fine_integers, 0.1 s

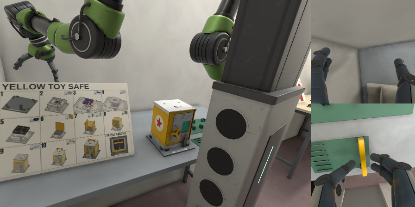R 91 -313 61, -1 -8 -100, -17 -98 8, 29, tips 0 -23 145, 12 23 147, -12 23 147. L 615 392 260, 52 16 -84, -33 -86 -38, 126, tips 0 75 145, 12 -74 147, -12 -74 147. Base. Camera -242 437 410, 72 -62 -32, -62 -78 11
9058,-31256,6108,30496,-2690,-119,2870,0,-2325,14534,1151,2254,14664,-1152,2255,14657,61518,39220,26035,-26882,6254,-7093,12610,0,7518,14543,1151,-7406,14654,-1152,-7407,14654,0,0,0

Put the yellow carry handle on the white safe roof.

9047,-31311,4584,30487,-2687,-121,2106,0,-1862,14532,1151,1755,14663,-1152,1757,14655,61521,39212,26028,-26885,6255,-7090,12610,0,7520,14542,1151,-7410,14652,-1152,-7410,14652,6,12,1
